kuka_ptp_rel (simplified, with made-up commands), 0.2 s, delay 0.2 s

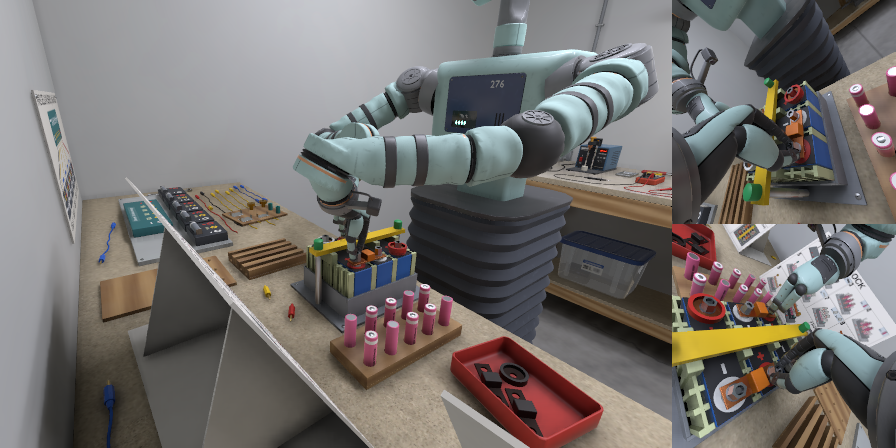R joints 46 40 -56 118 60 -89 74, 422 -57 123, 0 1 -100, 87 48 0, 1, tips 13 31 104, 14 52 105, 6 37 54. L joints 70 17 -55 46 144 -127 -66, 477 48 122, -1 -1 -100, 88 48 -1, 2, tips 14 -29 104, 13 -50 105, 6 -37 54. Torso joints 354. Base. Camera 832 476 378, -55 -76 -34, -81 58 2

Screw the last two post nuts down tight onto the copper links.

R: PTP_REL {A1 2.68, A2 2.77, A3 -0.10, A4 -6.15, A5 17.58, A6 11.90, A7 -36.43}
R: GRIP(5.9)
R: SET_thumb({thumb_x 0.3, thumb_y -2.3, thumb_z 0.3})
R: SET_index({index_x 0.0, index_y 1.6, index_z 0.1})
L: PTP_REL {A1 -6.03, A2 7.73, A3 2.13, A4 15.60, A5 -12.10, A6 20.03, A7 16.05}
L: GRIP(6.6)
L: SET_thumb({thumb_x -0.8, thumb_y 3.0, thumb_z 0.4})
L: SET_index({index_x -0.7, index_y -1.7, index_z 0.2})
SET_torso({t1 -1.7})
